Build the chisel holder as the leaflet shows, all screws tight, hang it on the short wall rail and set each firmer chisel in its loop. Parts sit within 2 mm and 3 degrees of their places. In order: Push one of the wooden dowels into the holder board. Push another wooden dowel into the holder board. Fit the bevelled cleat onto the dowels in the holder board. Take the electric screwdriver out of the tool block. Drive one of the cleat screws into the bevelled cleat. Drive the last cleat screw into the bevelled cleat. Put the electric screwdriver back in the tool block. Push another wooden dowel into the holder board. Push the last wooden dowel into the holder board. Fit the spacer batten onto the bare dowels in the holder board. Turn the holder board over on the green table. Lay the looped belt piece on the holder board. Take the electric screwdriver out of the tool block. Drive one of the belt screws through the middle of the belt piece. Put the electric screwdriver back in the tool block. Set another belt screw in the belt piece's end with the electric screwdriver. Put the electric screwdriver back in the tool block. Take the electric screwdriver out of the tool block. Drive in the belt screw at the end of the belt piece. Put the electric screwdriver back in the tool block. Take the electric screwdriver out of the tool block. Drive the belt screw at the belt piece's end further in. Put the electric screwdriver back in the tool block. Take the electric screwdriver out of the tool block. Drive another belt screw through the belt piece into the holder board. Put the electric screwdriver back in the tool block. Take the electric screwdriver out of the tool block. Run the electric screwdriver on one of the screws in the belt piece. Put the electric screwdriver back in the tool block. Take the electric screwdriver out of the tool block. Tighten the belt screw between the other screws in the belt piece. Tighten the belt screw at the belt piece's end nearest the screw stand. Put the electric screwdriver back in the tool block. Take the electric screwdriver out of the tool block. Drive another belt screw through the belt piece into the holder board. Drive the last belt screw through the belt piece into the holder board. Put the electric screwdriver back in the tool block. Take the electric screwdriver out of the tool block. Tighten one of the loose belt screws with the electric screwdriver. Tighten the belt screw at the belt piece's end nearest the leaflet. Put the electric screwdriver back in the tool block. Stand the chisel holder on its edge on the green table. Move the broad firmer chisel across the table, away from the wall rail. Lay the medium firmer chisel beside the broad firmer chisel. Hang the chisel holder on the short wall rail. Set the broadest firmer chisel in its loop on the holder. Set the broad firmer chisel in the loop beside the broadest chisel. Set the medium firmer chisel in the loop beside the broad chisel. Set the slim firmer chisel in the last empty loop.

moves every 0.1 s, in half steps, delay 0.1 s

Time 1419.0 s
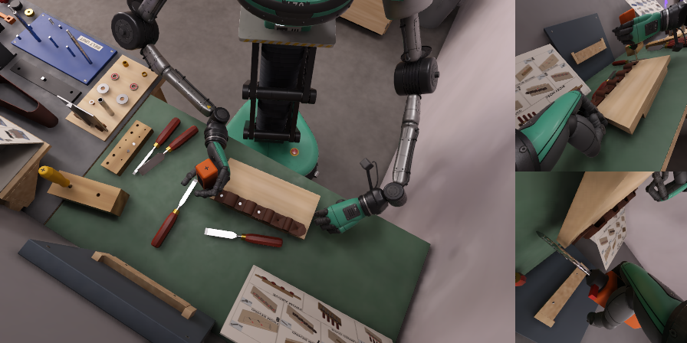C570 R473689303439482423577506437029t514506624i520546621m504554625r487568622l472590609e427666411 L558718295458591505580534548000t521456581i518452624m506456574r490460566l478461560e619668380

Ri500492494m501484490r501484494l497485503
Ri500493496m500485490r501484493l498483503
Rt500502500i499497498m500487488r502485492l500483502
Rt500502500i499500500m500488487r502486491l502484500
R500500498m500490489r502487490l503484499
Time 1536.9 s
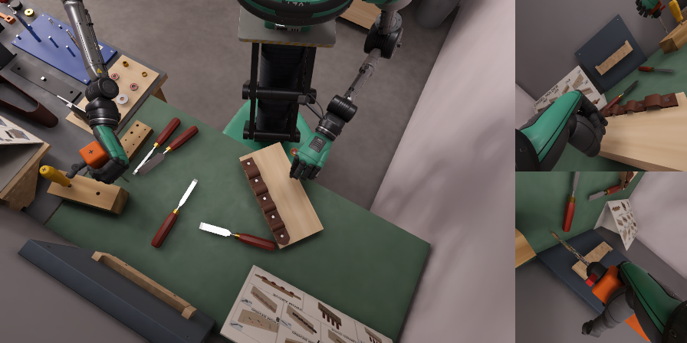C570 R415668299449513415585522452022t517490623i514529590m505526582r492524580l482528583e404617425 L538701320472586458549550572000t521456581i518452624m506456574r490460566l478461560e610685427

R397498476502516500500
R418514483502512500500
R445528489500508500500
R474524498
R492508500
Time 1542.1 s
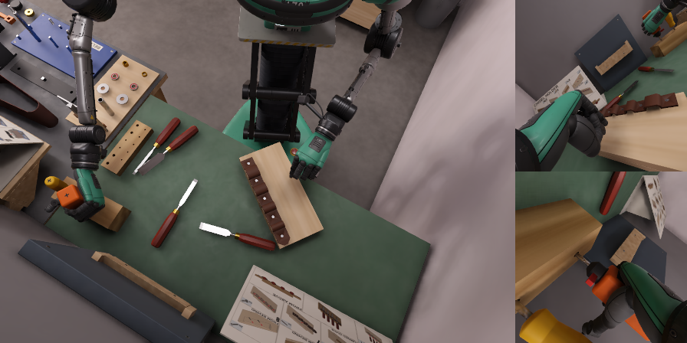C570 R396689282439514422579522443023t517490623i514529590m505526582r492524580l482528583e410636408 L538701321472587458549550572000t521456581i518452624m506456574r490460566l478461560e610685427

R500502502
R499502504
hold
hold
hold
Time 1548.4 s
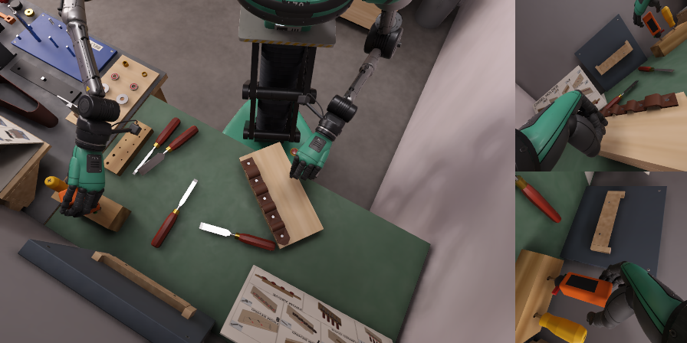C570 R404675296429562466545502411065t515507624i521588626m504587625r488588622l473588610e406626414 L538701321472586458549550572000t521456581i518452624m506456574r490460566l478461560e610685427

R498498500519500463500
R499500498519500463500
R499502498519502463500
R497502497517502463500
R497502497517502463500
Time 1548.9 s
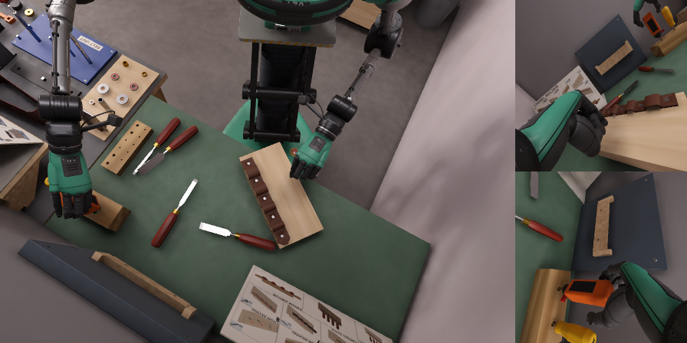C570 R404675296453586479545502411065t515507624i521588626m504587625r488588622l473588610e407625410 L538701321472586458549550572000t521456581i518452624m506456574r490460566l478461560e610685427

R497502497518500465500
R497504497518500465500
R497504497519502463500
R497506497519502463500e518506457
R497504497516500467500
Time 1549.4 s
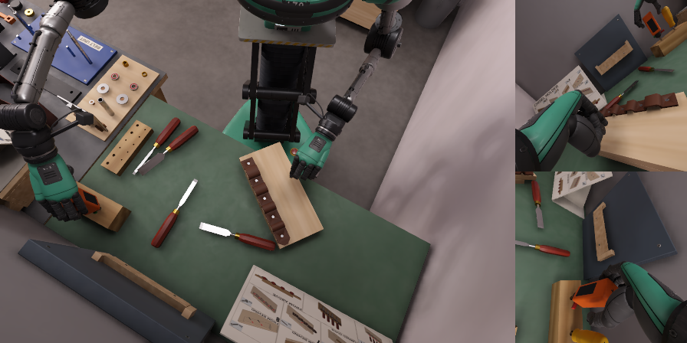C570 R404677296484599494545502411065t515507624i521587626m504587625r488588622l473588610e410628402 L538701321472586458549550572000t521456581i518452624m506456574r490460566l478461560e610685427

R498502500511500480500
hold
hold
hold
R500498500
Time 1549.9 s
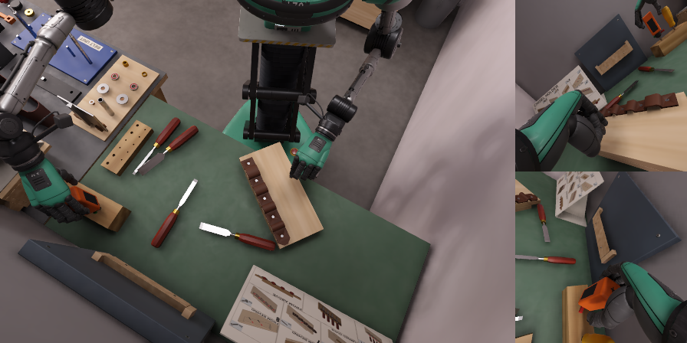C570 R405678296500600502545502411065t515507624i521587626m504587625r488588622l473588610e413629396 L538701320472586458549550572000t521456581i518452624m506456574r490460566l478461560e610685427

hold
hold
hold
R501500496
R500500492
hold
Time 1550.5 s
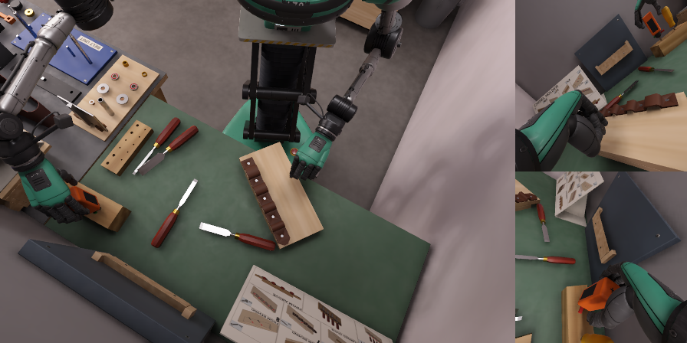C570 R405678296499600502545502411065t515507624i521587626m504587625r488588622l473588610e413629396 L538701321472586458549550572000t521456581i518452624m506456574r490460566l478461560e610685427

R500498498
R500498500
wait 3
Rt500505500i500496500m500495500r500496500l500498500
Rl500498500
Rt500505500i500496500m500495500r500496500l500499499
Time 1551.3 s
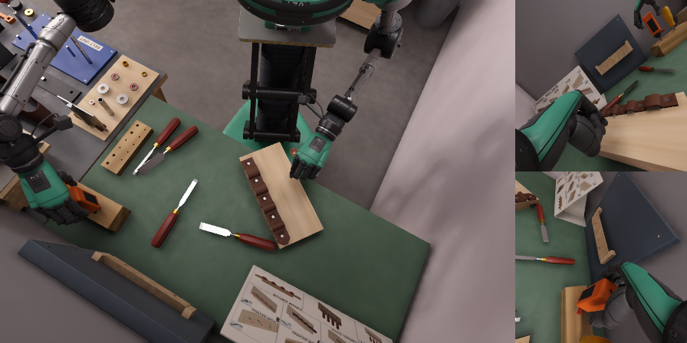C570 R404677295499600502545502411063t515508624i521586626m504586626r488587622l473587610e413629395 L538701320472586458549550572000t521456581i518452624m506456574r490460566l478461560e610685427

Rt500505500i500496500m500495500r500495500l499502499
Ri500495500m500495500r500495500l499503498
Rt500504500i500495500m500494500r500495500l499504498
Rt500504500i500495500m500494500r500495500l499508498
Rt500504500i500495500m500494500r500495500
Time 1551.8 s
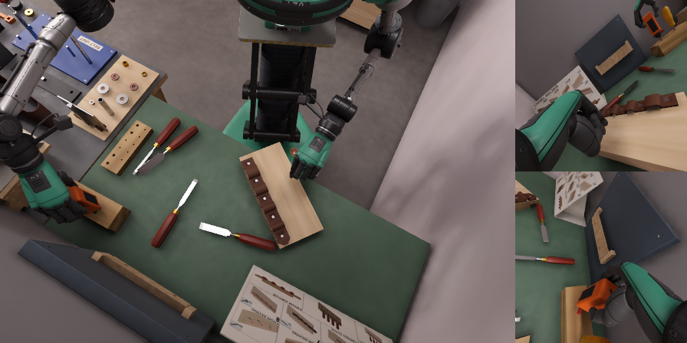C570 R404677295499600502545502411048t515515624i521579626m504577626r488579622l473582611e413629395 L538701321472586458549550572000t521456581i518452624m506456574r490460566l478461560e610685427

Rt500504500i501494500m500494500r500495500
Rt500504500i501494500m500499500r500494500
Rt500499500i500494500r500494500
Rt500501500i500498500m500498499r500493500
Rt500507499i500497499m500496499
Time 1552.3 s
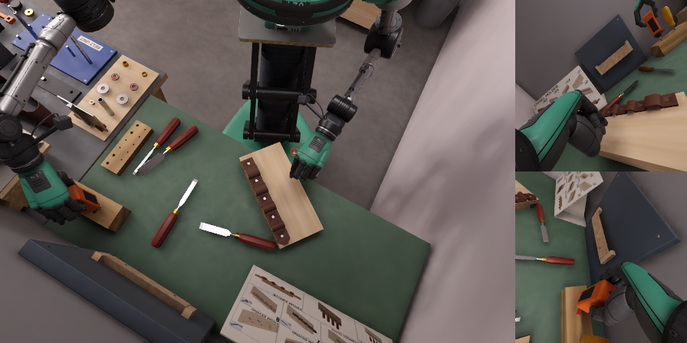C570 R404677295499600502545502411040t515517625i521572626m504573626r488570622l472590609e413629395 L538701321472586458549550572000t521456581i518452624m506456574r490460566l478461560e610685427

Rt501514498i500495499m500495499
Rt501515498r500498499
R500500500500512500500t500511498m500497499r500497499
R500500500500532500500
R498500500500546500500r500498499
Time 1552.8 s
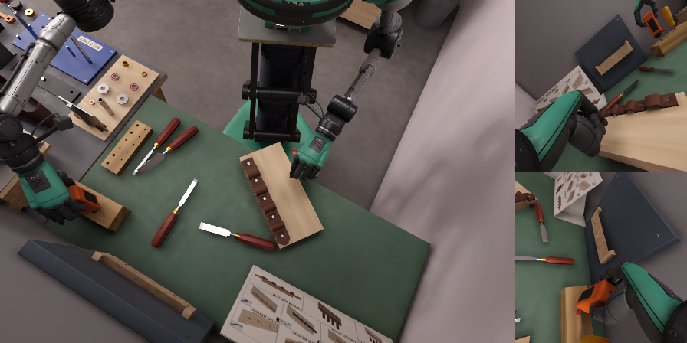C570 R404677295500600502542502409038t516518624i521571626m504571626r487568622l472590609e413629395 L538701320472586458549550572000t521456581i518452624m506456574r490460566l478461560e610685427

R500500500498550500500t500511498
R500500500498552500500t500513498i499494498m501496499
R500500500500552500500t500514498
R500500498500552500500t500515498i500493499
R500500498500552500500i500493499
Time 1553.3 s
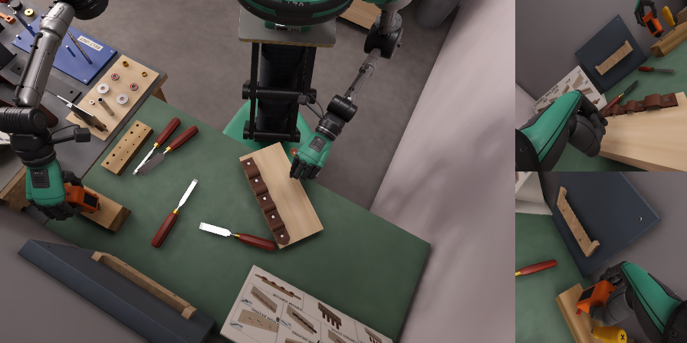C570 R404678295500600502499502400038t516518624i521571625m504571625r487567622l472590609e410627402 L538701321472586458549550572000t521456581i518452624m506456574r490460566l478461560e610685427

R499500498500552500500m500495499
R498500500500552498500
R500500500500540500500
R500500500500522500500
hold
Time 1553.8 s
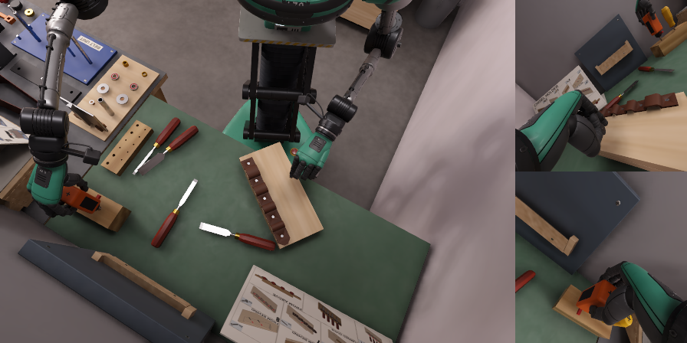C570 R404677295501600501457502410037t516519625i521571626m504571625r487568622l472590609e410627402 L538701321472586458549550572000t521456581i518452624m506456574r490460566l478461560e610685427

hold
Rt499511498i500495499m500496499r500499500
Rt500504500i500498500m500499500
Rt500499500i500501500m500501500r500501500
Rt500499500i500501500m500501500l500501499
Rt500499500i500502500m500502500r500502500l500502499
Rt500498500i500503500m500503500r500503500l500504499
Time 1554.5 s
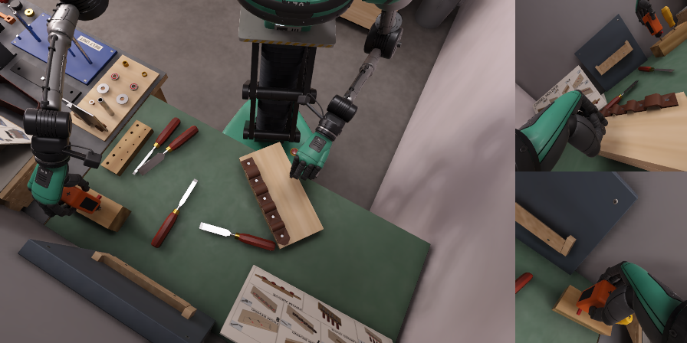C570 R404677295501600501454502411041t516517625i521572626m504572626r487569622l472589609e410627401 L538701321472586458549550572000t521456581i518452624m506456574r490460566l478461560e610685427

Rt500495500i500507500m500507500r500507500l500506498
Rt500490500i500512500m500512500r500516500l500509496
Rt500487500i500515500m500515500r500518500l500509496
Rt499491500r500514500l500508496
Rt499496499i500505499l499505497
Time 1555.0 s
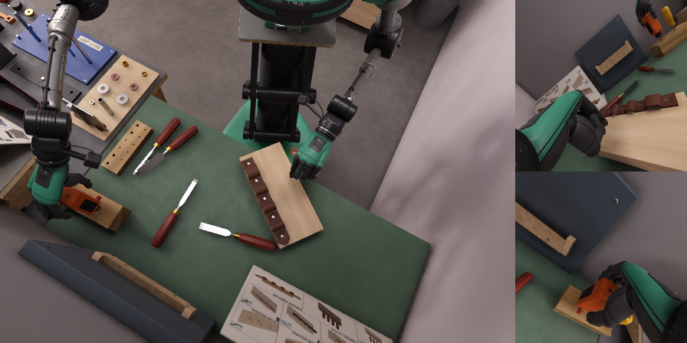C570 R404678295502600501454502411068t516505625i521588626m504588626r487587622l473599605e410627401 L538701321472586458549550572000t521456581i518452624m506456574r490460566l478461560e610685427

Rl500501499
Rl500499501
Rl500498501
Rl500497502
Rl500497502
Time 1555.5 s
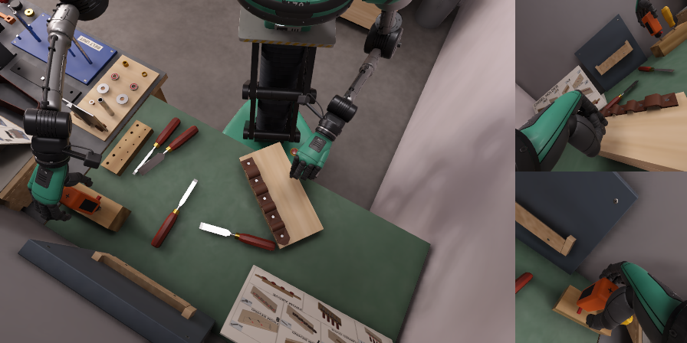C570 R404678295502600501454502411073t515503624i521591625m504591626r487591622l472600604e410627401 L538701321472586458549550572000t521456581i518452624m506456574r490460566l478461560e610685427

Rl500497502
R500494500l500496502
R500470500l500496502
R500442498l500497501
R500426500l500497501
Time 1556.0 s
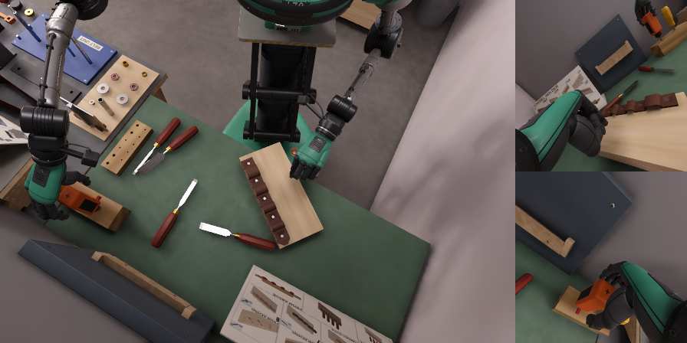C570 R404674295501600501454502411073t515503624i521591625m504591626r487591622l472595607e410627401 L538701320472587458549550572000t521456581i518452624m506456574r490460566l478461560e610685427

R502430500
R500456500
R500484500
hold
hold
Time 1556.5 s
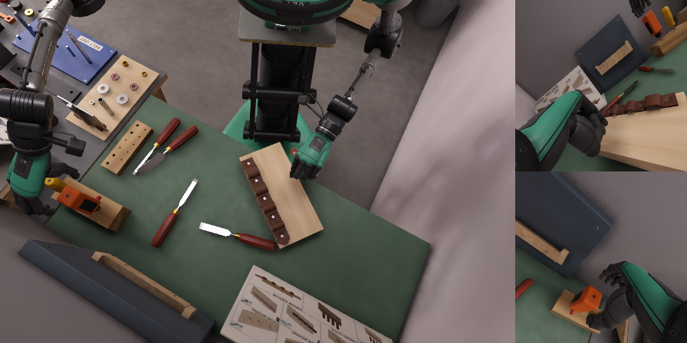C570 R404662295502600501454502411073t515503624i521591625m504591626r487591622l472592608e410624400 L538701321472586458549550572000t521456581i518452624m506456574r490460566l478461560e610685427

hold
Rt501500501l501499501
Rt516508502i500509499m500504500
Rt545533495i502524494m500516499r500510499l499502499
Rt555558477i504538483m500539494r499522496l495513494
Rt535574459i505539477m501547485r496541485l490525485
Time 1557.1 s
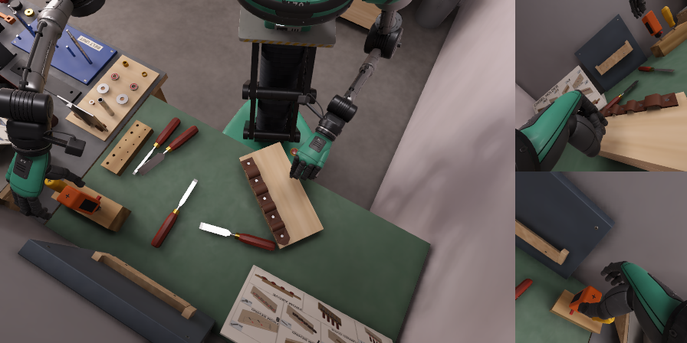C570 R404662295501600501454502411068t549522624i522608621m504602626r487597622l472591609e410624400 L538701321472586458549550572000t521456581i518452624m506456574r490460566l478461560e610685427

Rt498569456i503523484m501537483r496536483l489528479
Rt484543471i501510491m500518487r497523486l493518484
Rt486519487i500505494m500510491r499510491
Rt493503500i497494506m500498501
Rt496488509i491464524m499461518r501479513l499495503
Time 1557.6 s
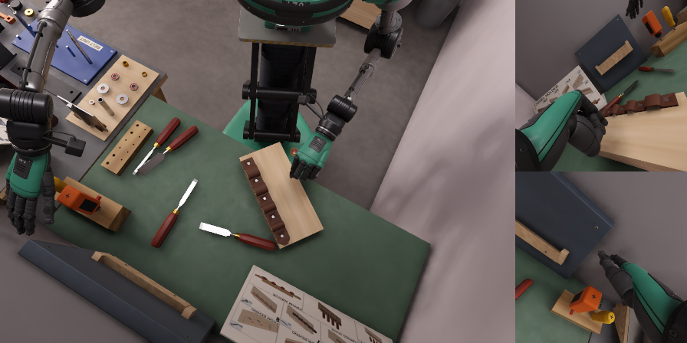C570 R404662295502600501454502411029t560601575i526641600m504650606r483640602l462618591e410624400 L538701321472586458549550572000t521456581i518452624m506456574r490460566l478461560e610685427

Rt490473513i491429528m500412506r503432516l504461514
Rt479461508i495425515m502408468r506406482l513429495
Rt468456495i500446501m503442450r506430453l515433466
Rt476469493m502482465r503471452l504464459
Rt488484496i501490497l505493474
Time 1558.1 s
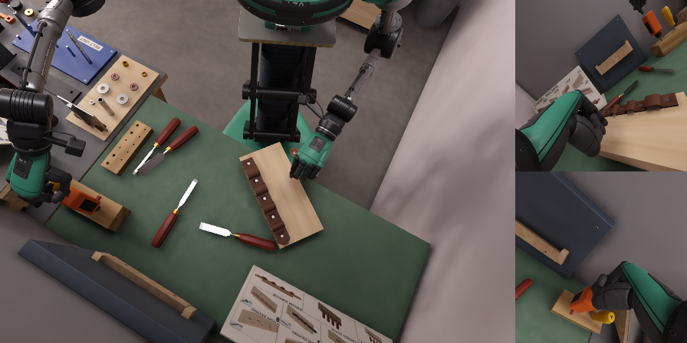C570 R404662295501600501454502411000t531555585i517554626m506545581r489541580l473540577e410624400 L538701321472586458549550572000t521456581i518452624m506456574r490460566l478461560e610685427

Rt495496498i500496499m500499497l503499493
Rt498498499i500498499l501500496 Li499499500
Rm500500499l501500497 Lt507493503i498484504m500500505r500500501
Rt498499499 Lt521479508i498450502m499489532r499501516l500501506
Lt529465506i504424488m497446551r496475548l497494528
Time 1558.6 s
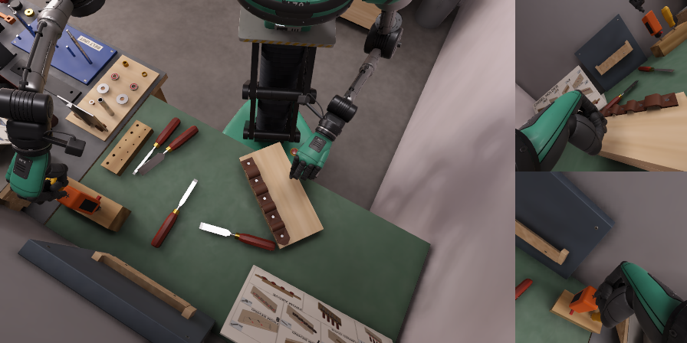C570 R404662295501600501454502411000t522544581i517548624m506543575r490540566l478539560e410624400 L538701321472586458549550572000t525452583i516444627m506457579r490460567l478461560e610685427

Lt528458496i506426471m498403527r493423546l487458543
Lt515459483i510451468m500406491r493403515l480424522
Lt506475484i508478481r496428485l487426495
Lt495488491i505495495m501489492l496464487
Lt497500502i502501501m500509508r500490491l499489491
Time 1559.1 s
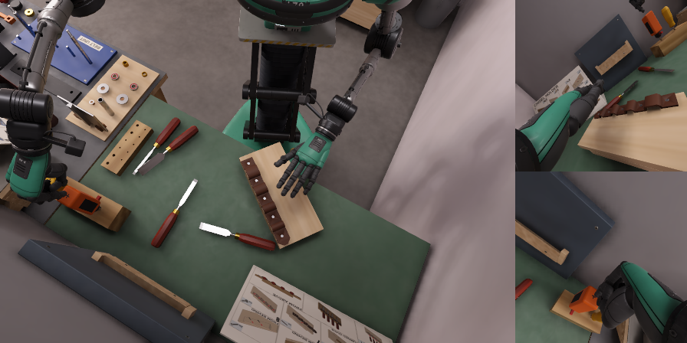C570 R404662295502600501454502411000t521544580i517548624m506543574r490540566l478539560e410624400 L538701320472586458549550572028t559398574i526360601m504350605r482363605l460385593e610685427

Lt496508511i502511509m500553522r501519512l500505504
Lt491516516i502520515m501596496r505576513l507543514
Lt482520516i502523514m501591454r507600475l517577493
Lt480516509i501515508m499550442r506571441l517568461
Lt488509504i501506502l516531455
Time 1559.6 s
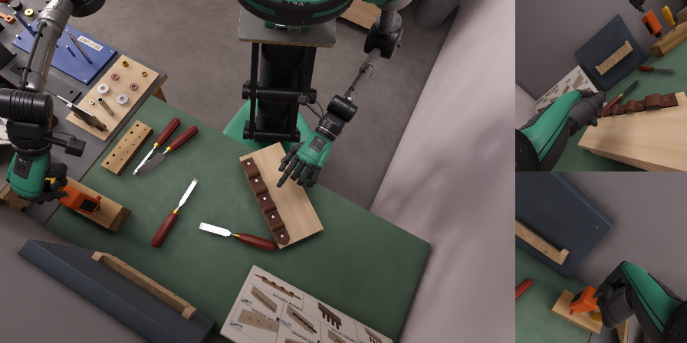C570 R404662295502600501454502411000t521544580i517548624m506543574r490540566l478539560e410624400 L538702321472587458549550572000t542415592i528387621m505458589r489454597l467450595e610685427

Lt495503501i500500499l504503474
Lt499502501m500499494l499499490
R508500502500498500500 L508500500502498500500r500500498l500500496
R543500518499490498500e491490521 L544500498509488504500t499502500i501497498l501500497
R582498535497484495500e486486536 L583500497519478508500i501496498l501500499
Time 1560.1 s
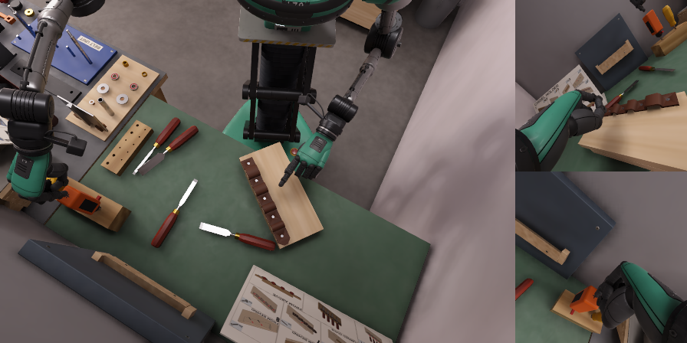C570 R405662295502600501455502411000t521544580i517548624m506543574r490540566l478539560e410624401 L539702320472587459547549573000t534421595i528394624m505460564r490463559l478463555e610685427

R604496547497480493500e484484542 L604498495524474510500
R610496548497480493500 L608498494524472510500
R609498544498478491500 L606498494524472510500
R607500543498478491500 L606500494524472510500
R605500545498478491500 L606500494525472508500
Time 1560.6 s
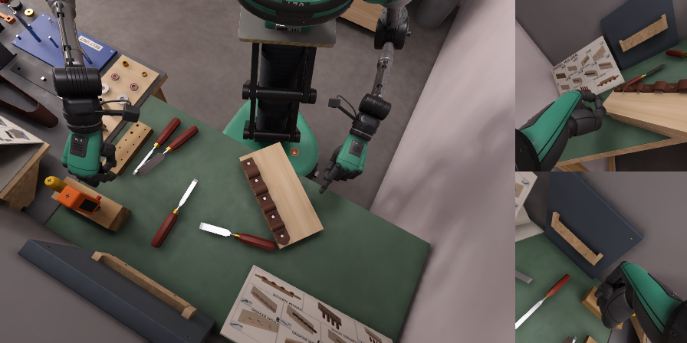C570 R432662306507600499472501404000t521544580i517548624m506543574r490540566l478539560e407621410 L566702319472592471524535590000t533422595i528394624m505460564r490463559l478463555e616683432

R604500547498478491500 L606500494525472508500
R606498547498480491500 L606500496525472508500
R606500547498480491500 L606500494525472508500
R606500547497478493500 L606500494524472510500
R605500545497478493500 L600498494522474509500
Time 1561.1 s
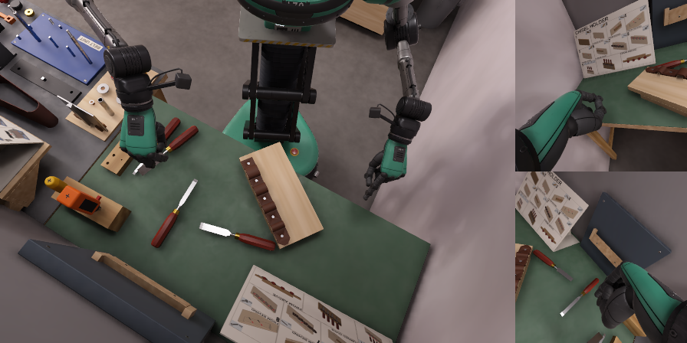C570 R460662318513599498490499400000t521544580i517548624m506543574r490540566l478539560e406620413 L594702318470594485497515599000t533422595i528394624m505460564r490463559l478463555e622680431

R603502544498478491500 L562498498516482504500
R602508546498480491500 L523498499
R599524543497480493500
R595540541497480493500
R592556538497482493500e516532467
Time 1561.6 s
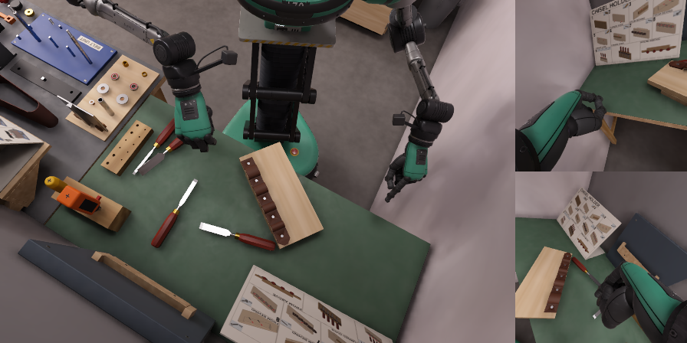C570 R487665329519598498509496400000t521544580i517548624m506543574r490540566l478539560e407624408 L605702318469594490487506599000t533422595i528394624m505460564r490463559l478463555e625678429

R588564537497482493500
R584570536497484493500
R580574537497484493500
R576576534497484495500
R574578534497484495500
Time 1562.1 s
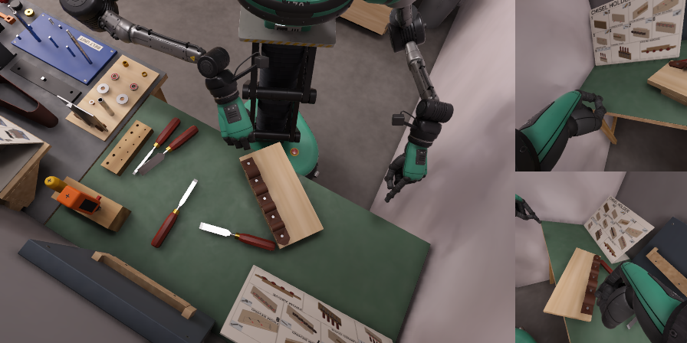C570 R509683338525597499524493403000t521544580i517548624m506543574r490540566l478539560e413636400 L605702318469595490487506599000t533422595i528394624m505460564r490463559l478463555e625678429

R576578534497486495500 L500500500
R570572533497486495500
R545546521
R517516508499496498500
hold
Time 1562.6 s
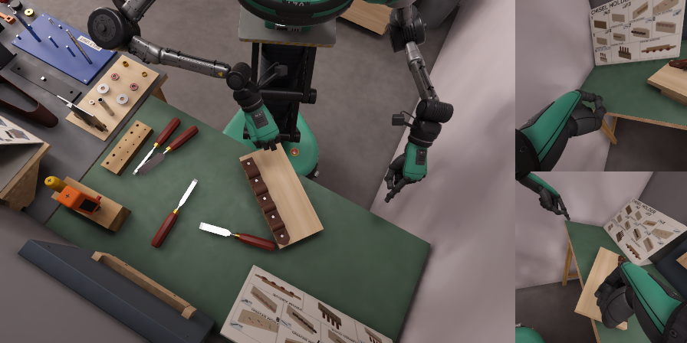C570 R525699345528596500534491406000t521544580i517548624m506543574r490540566l478539560e422651396 L605702318469594490487506599000t533422595i528394624m505460564r490463559l478463555e625678429

hold
R498500500
hold
hold
R499500498
hold
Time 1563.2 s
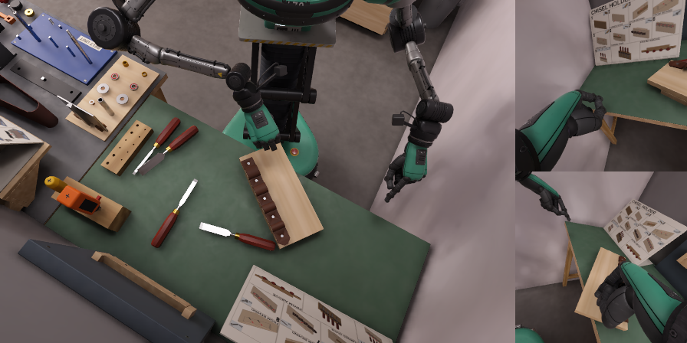C570 R525699345529596500534490407000t521544580i517548624m506543574r490540566l478539560e422651396 L605702318469594490487506599000t533422595i528394624m505460564r490463559l478463555e625678429

hold
hold
B500501496
B502503484
B504505468
B505507453
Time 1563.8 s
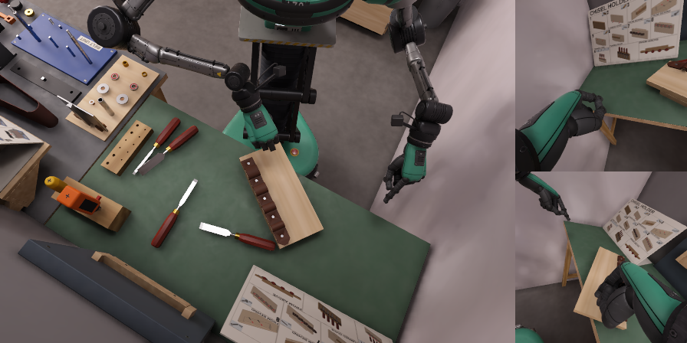C570 R524699345529596500533490406000t521544580i517548624m506543574r490540566l478539560e421650398 L603702316469594491489506599000t533422595i528394624m505460564r490463559l478463555e625678427

B506509441
B507511433
B508511430
B508511432
R500500500 B507510439
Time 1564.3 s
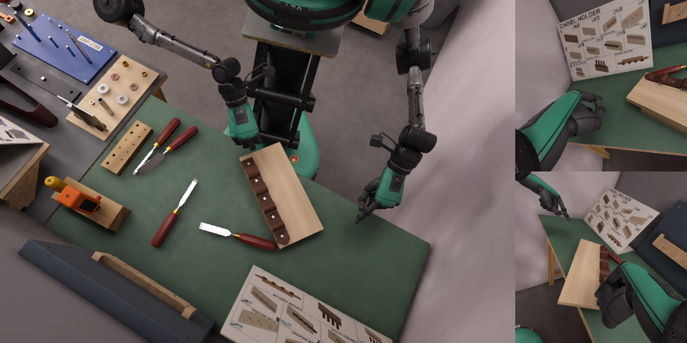C570 R511699345528596494512490401000t521544580i517548624m506543574r490540566l478539560e422650418 L582702300467594498510506599000t533422595i528394624m505460564r490463559l478463555e627678404

B505508450
B504505465
B502503483
hold
hold
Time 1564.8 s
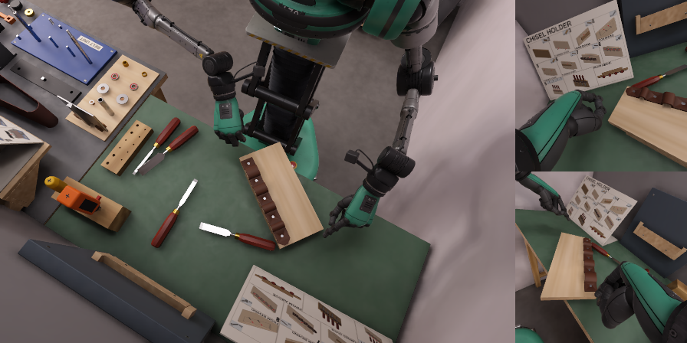C570 R501699347527596490497490401000t521544580i517548624m506543574r490540566l478539560e425651433 L565702291467595503525506597000t533422595i528394624m505460564r490463559l478463555e625678386

R502524499 L500522502
R503548497 L500546502
R503560497 L500558502
R501556496 L500554502
R500536498 L499534504
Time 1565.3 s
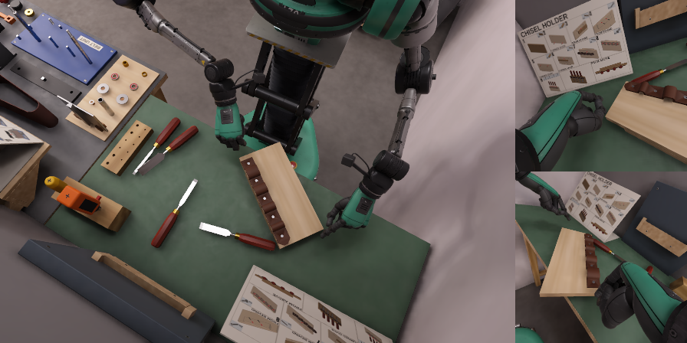C570 R502707346527596490497490401000t521544580i517548624m506543574r490540566l478539560e427654433 L565709292467594503525506597000t533422595i528394624m505460564r490463559l478463555e624679389

L500512502
R500500500 L500500500
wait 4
L498498500
hold
hold
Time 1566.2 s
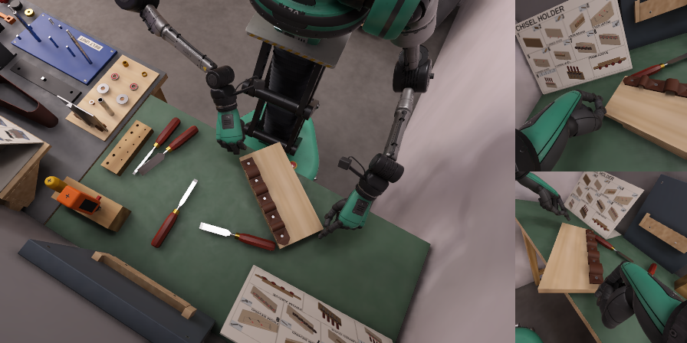C570 R502712346527596490497490401000t521544580i517548624m506543574r490540566l478539560e428656433 L565714292467594503525506597000t533422595i528394624m505460564r490463559l478463555e624679390

hold
R500508498 L500508500
R499516498 L500518500
R500520498 L500522502
R500520498 L498520501
R501520496 L497520503
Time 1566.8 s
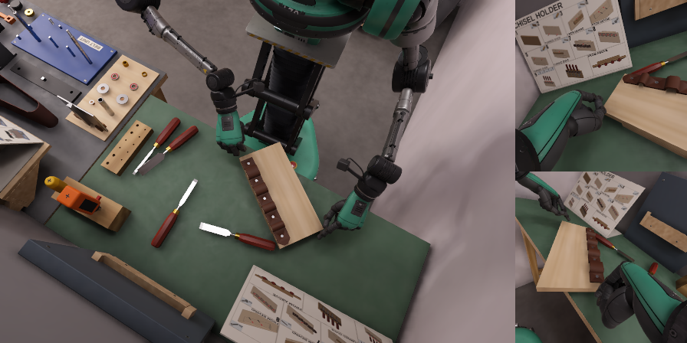C570 R502714345526596489497490401000t521544580i517548624m506543574r490540566l478539560e428657433 L564717292467594503525506597000t533422595i528394624m505460564r490463559l478463555e623680390

R501518496 L497518503
R502512492 L496510507
R502504490 L498502508
R497500487 L500500508
R489498485 L504500509
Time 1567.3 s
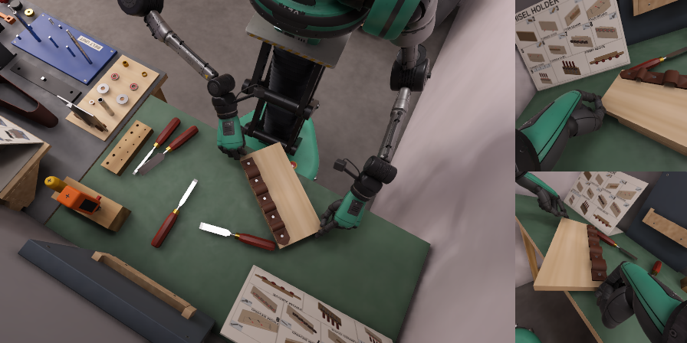C570 R502718344527596490497490401000t521544580i517548624m506543574r490540566l478539560e430659432 L564720293467594503525506597000t533422595i528393624m505460564r490463559l478463555e622680392

R485498484 L506500512
R485500484e494490488 L507502512
R488500483 L506502510500502500500i501498498
R488500483 L506504510i501499498
R488500483 L506504510i501499499
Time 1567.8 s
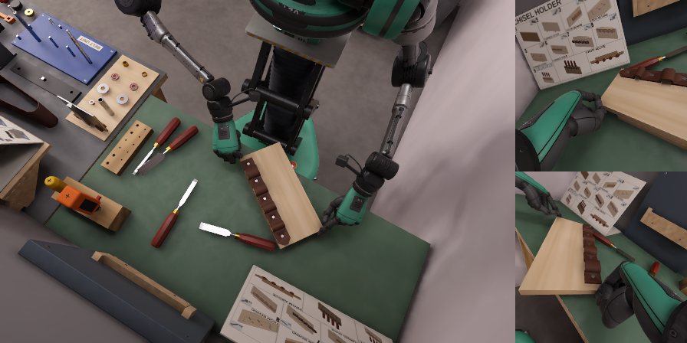C570 R499718340526596489497490401000t521544580i518543622m506543574r490540566l478539560e429657430 L565720296467594502525507597000t533422595i528391623m505460564r490463559l478463555e624679394

R488500481 L506506510i501500499
R492498482500500500500 L506506512i502501499
R490498483 L505504513i502501499
R485500484 L503504513i502500499
R485500484 L504502511i501499499
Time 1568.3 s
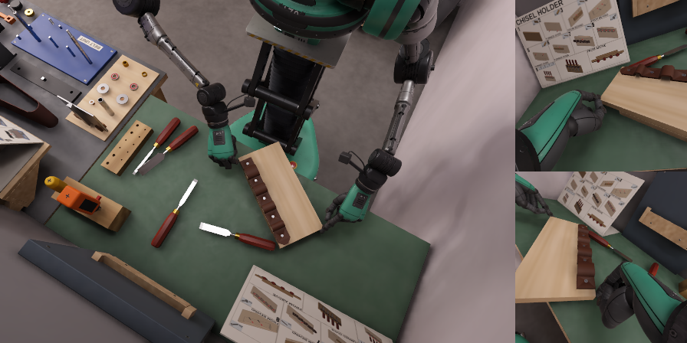C570 R496718336526596490497490401000t521544580i517548624m506543574r490540566l478539560e428656428 L567720298467594502525507597000t533422595i528391623m505460564r490463559l478463555e625679397

R487500485 L504502511i501498498
R487500485 L504500511i501498498
R487500485 L504500511i502498498
R487498485 L504500511i502498498
R487498485 L504500511
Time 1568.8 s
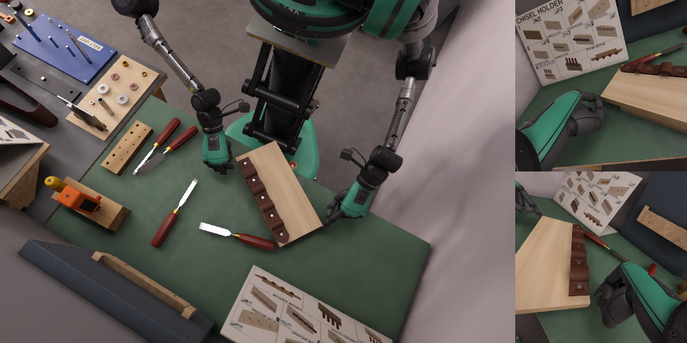C570 R492718332526596490497490401000t521544580i517548624m506543574r490540566l478539560e428655426 L569720301467594502525506597000t533422595i527392623m505460564r490463559l478463555e626678400

R491498486 L502500509i501497498
R494500490 Li501498498
L501500502i501498498
L501498502i501498498
Li501498498
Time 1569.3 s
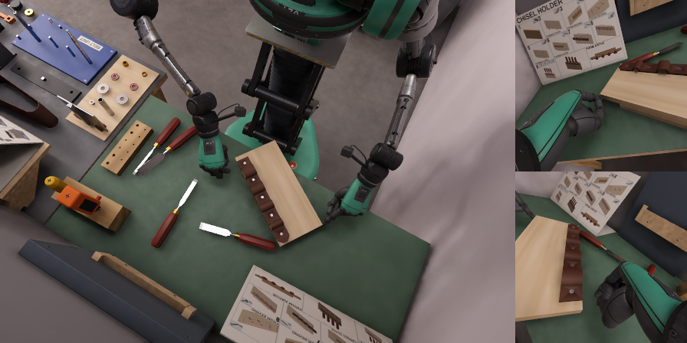C570 R490718329526596490497490401000t521544580i517548624m506543574r490540566l478539560e428654425 L569720302467594502525506597000t533422595i528392623m505460564r490463559l478463555e627677401

Li501497498
Li501497498
R497500495 L500500502i501496497
R494500490 L503500507i501496497
R491498486 L504500509
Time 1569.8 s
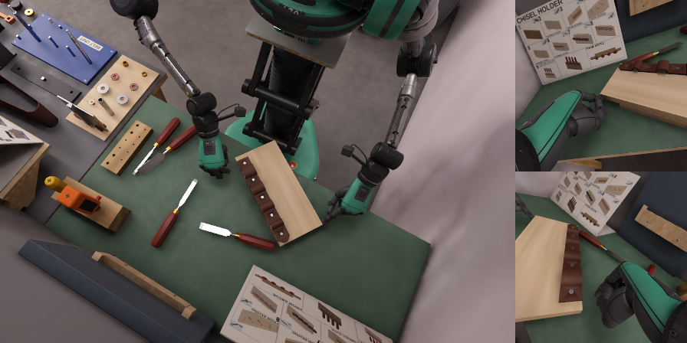C570 R489718328526596490497490401000t521544580i517548624m506543574r490540566l478539560e428654425 L569720303467594503525506597000t533422595i528394624m505460564r490463559l478463555e627677402

R490500483 L504500511
R488500481 L502500511
R490500481 L504500511
R490498483 L504498511
R491498484 L501498513
